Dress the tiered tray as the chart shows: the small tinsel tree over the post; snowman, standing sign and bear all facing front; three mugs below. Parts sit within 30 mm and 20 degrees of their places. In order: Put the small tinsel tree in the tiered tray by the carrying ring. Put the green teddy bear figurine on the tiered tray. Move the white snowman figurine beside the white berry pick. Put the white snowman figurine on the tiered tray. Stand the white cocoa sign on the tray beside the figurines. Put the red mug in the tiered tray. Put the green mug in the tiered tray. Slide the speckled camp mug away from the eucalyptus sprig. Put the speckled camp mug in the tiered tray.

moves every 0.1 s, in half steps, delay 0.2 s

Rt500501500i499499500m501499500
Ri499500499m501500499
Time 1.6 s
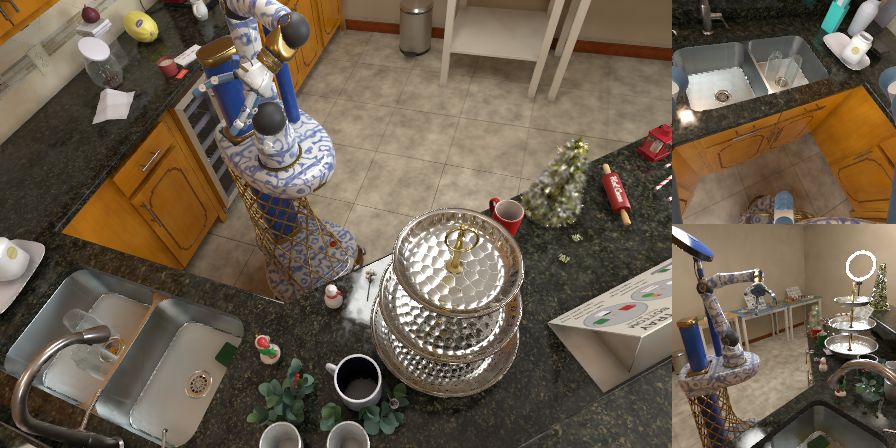C554 R414663448427550453456519588142t500418647i571541647m429541647e415644543

Rt500519506
Rt500522506i498499499m502499499
Rt500522506i497498500m503498500
Rt500526502i496497500m504497500
Rt500529499i495497501m505497501
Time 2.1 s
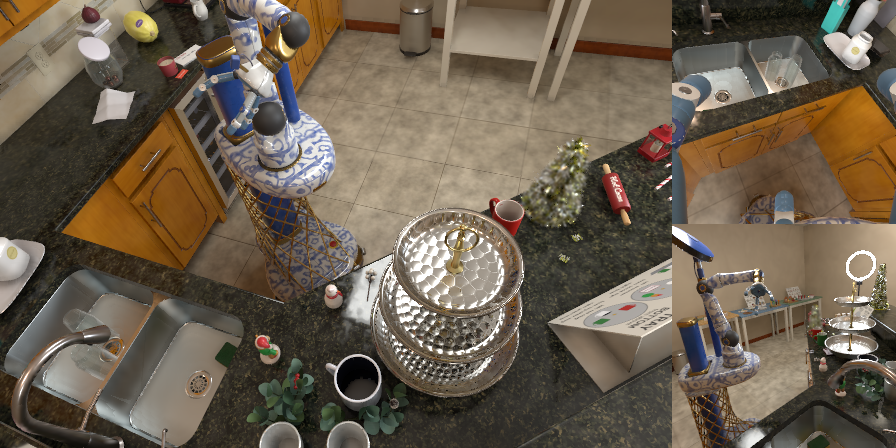C554 R414663448427550453456519588127t500441653i567539646m433539646e415644543

Rt500529497i495497501m505497501
Rt500528493i494497500m506497500
Rt500527490i495497500m505497500
Rt500525488i496498500m504498500
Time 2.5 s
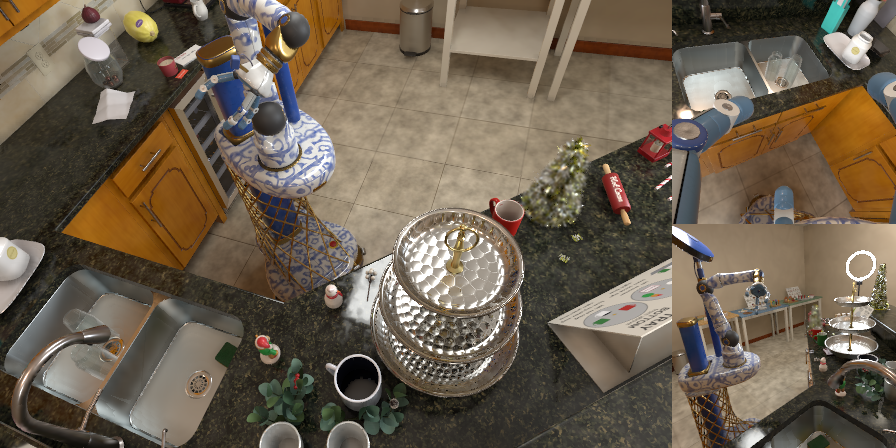C554 R414663448427550453456519588098t500473651i562536647m438536647e415644543

Rt500524485
Rt500521483
Rt500519482
R508504503503496501500t500516484
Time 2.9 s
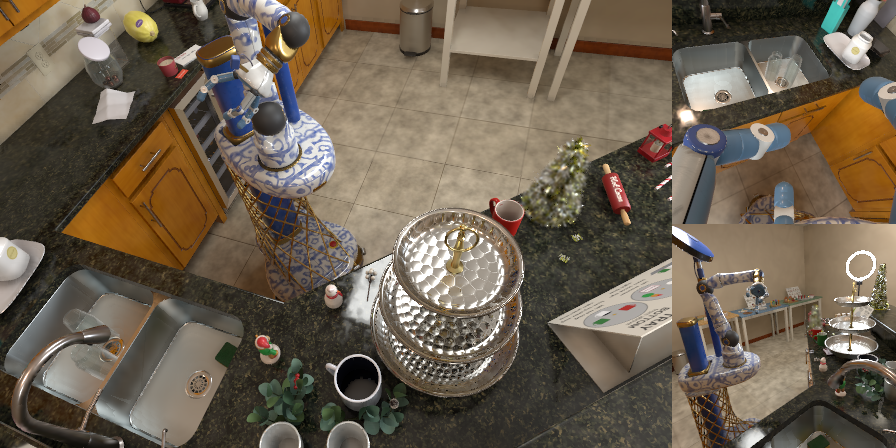C554 R414663448427550453456519588077t500504634i558534647m442534647e415644543

R521510505504490504500t500513487
R539518512508480507500t500511489
R557526516514470511500t500510490
R573534522519460515500t500507489
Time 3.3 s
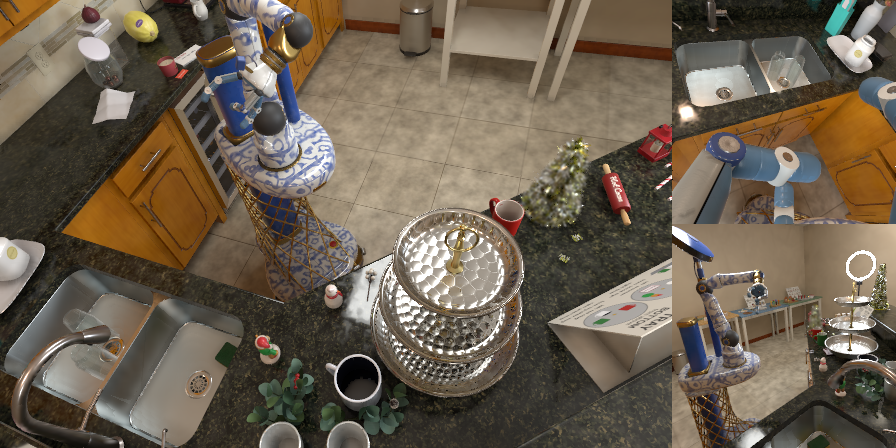C554 R421666450431549448446513583090t500524614i558534647m442534647e413644544

R588542526520452519500t500503493
R599546529521448521500t500500497
R604548529520446523500t500499499
R603548527519446524500t500499498
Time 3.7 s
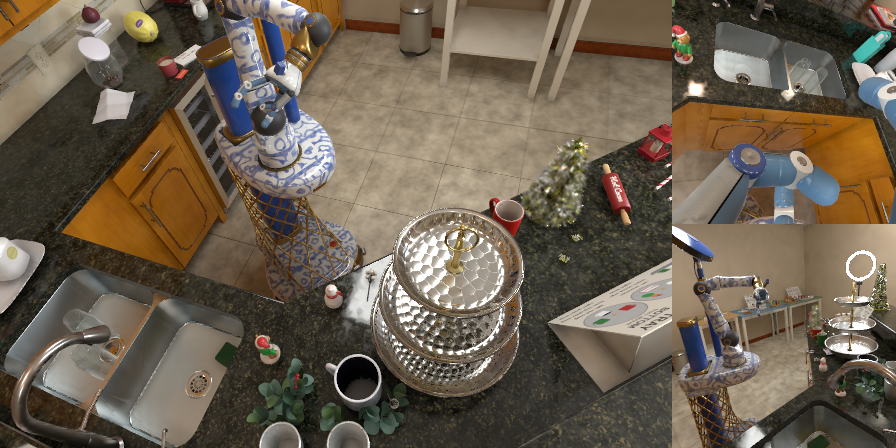C554 R438674454443549434423494563093t500528606i558534647m442534647e410644545

R604550529520444526500
R604550529518444527500t500500497
R604550527514444529500t500500497
R604550527512444530500t500500496
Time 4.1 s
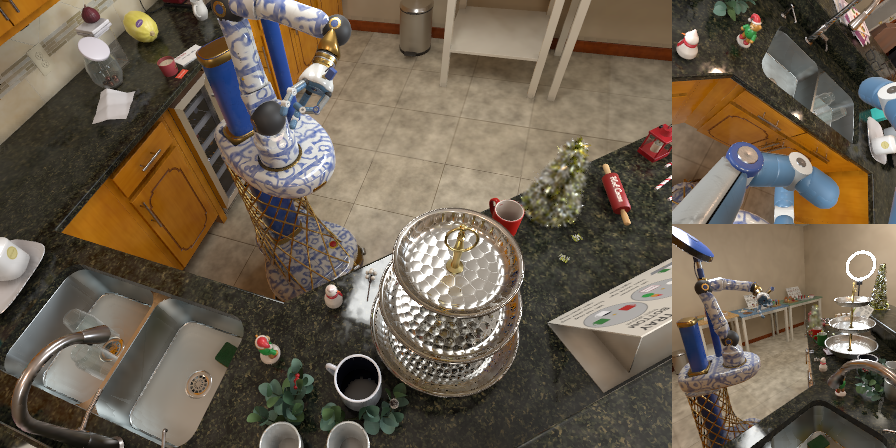C554 R462684460463549421408470525092t500527604i558534647m442534647e410643538

R605548528510444529500
R604548529508444530500t500500498
R603550527506444530500
R604550527504444531500t500500501
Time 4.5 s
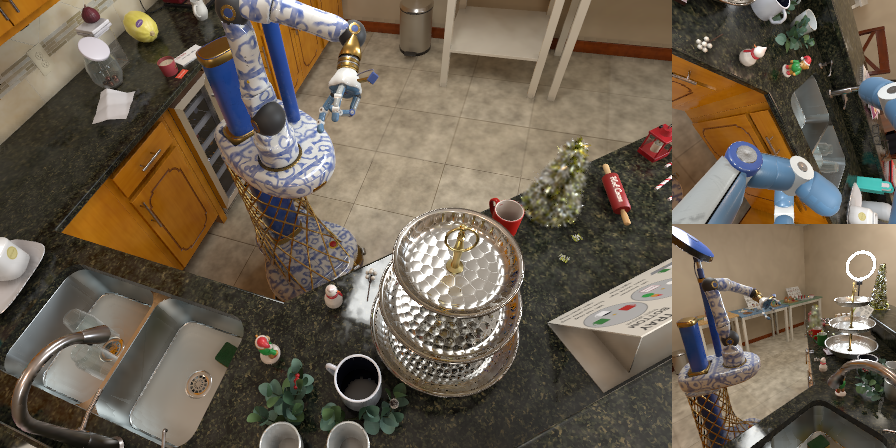C554 R485695465486548414416448485092t500528600i558534647m442534647e417640528

R607550527502442530500t500500501
R604550527499442530500t500499498
R602550526497444530500
R604550527493444530500
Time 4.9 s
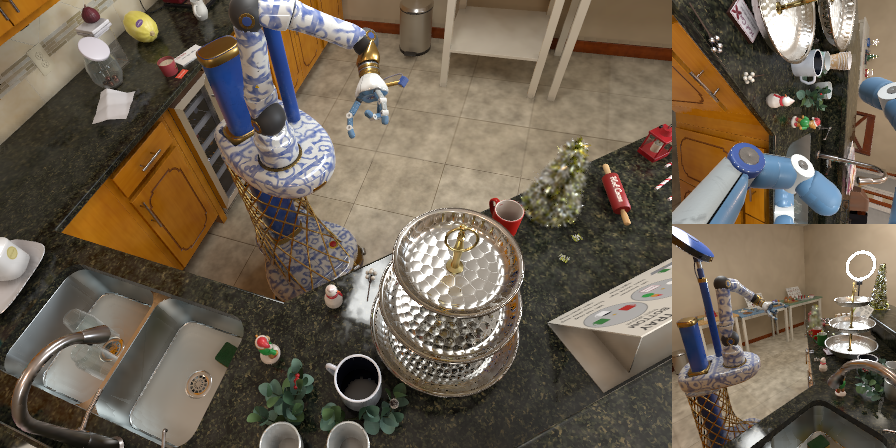C554 R508706471510549413444431454092t500527600i558534647m442534647e429640516

R606550526492442529500t500499498
R604548527490442529500t500500499e566524449
R604548525487442529500
R603548523486444525500
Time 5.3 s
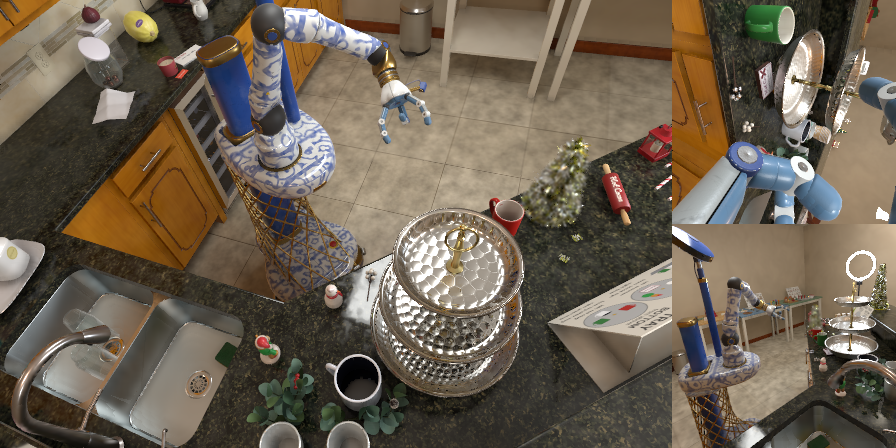C554 R535718477536550421490418444092t500526597i558534647m442534647e445644505

R598548523483444524500t500500501
R588542521484450521500t500500501
R575534517487458515500
R554524511490468512500t500501502
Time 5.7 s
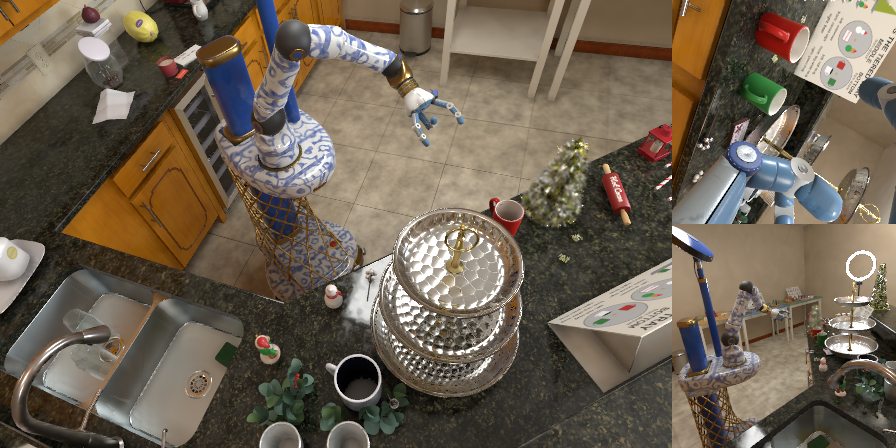C554 R554727482552550431522414454092t500527598i558534647m442534647e459652497

R535516507493478508500
R521510503496488504500
Rt500499498
hold
